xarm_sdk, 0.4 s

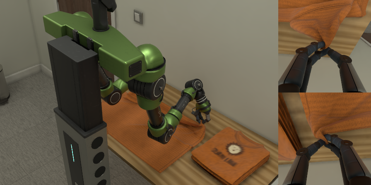R 561 -186 862, 12 2 -99, -2 100 2, 0, tips 0 -5 146, 12 6 147, -12 5 147. L 559 278 946, 17 -1 -99, -1 100 -1, 0, tips 0 3 146, 12 -7 147, -12 1 146. Base. Camera -701 -1036 2109, 55 60 -58, 74 -67 0
right.set_servo_cartesian([560.9, -186.3, 861.6, 179.1, 7.1, -179.2])
right.set_gripper_position(0)
right.move_thumb(0.0, -5.5, 145.8)
right.move_index(11.5, 5.9, 147.4)
right.move_middle(-11.5, 4.8, 147.1)
left.set_servo_cartesian([558.6, 278.0, 945.5, -179.4, 9.6, -179.3])
left.set_gripper_position(0)
left.move_thumb(0.0, 3.0, 145.8)
left.move_index(11.5, -7.4, 147.4)
left.move_middle(-11.5, 1.1, 145.9)
base.move(0.0, 0.0, 0.0)

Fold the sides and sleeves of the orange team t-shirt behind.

right.set_servo_cartesian([584.2, -189.8, 857.5, 178.7, 6.5, -179.3])
right.set_gripper_position(2)
right.move_thumb(0.0, 22.9, 127.5)
right.move_index(11.5, -18.8, 133.9)
right.move_middle(-11.5, -18.8, 134.5)
left.set_servo_cartesian([611.0, 279.9, 951.3, -179.8, 10.6, -179.4])
left.move_thumb(0.0, -25.6, 126.7)
left.move_index(11.5, 17.3, 134.1)
left.move_middle(-11.5, 20.9, 134.0)
base.move(0.1, 0.0, 0.0)
